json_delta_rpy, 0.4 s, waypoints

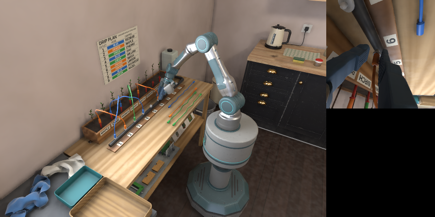R 553 -169 64, 32 30 -90, -62 78 4, 24. Base. Camera 170 1177 1001, 21 -78 -60, -97 -25 -1

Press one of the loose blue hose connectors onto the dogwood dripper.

{"arm": {"position": {"x": -81.9, "y": -134.3, "z": 13.4}, "rotation": {"roll": -19.7, "pitch": 16.5, "yaw": 7.1}}, "base": {"forward": 0.0, "left": -0.1, "turn_left": 0.0}}
